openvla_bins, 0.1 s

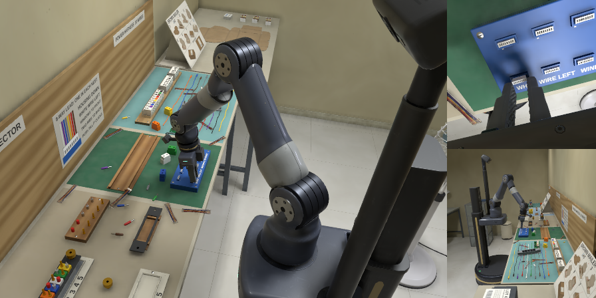R -100 93 1352, 9 82 57, 17 -58 80, 17. Base. Camera 922, 8 -81 -59

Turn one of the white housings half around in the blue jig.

128 129 129 128 128 128 0 128 128 128
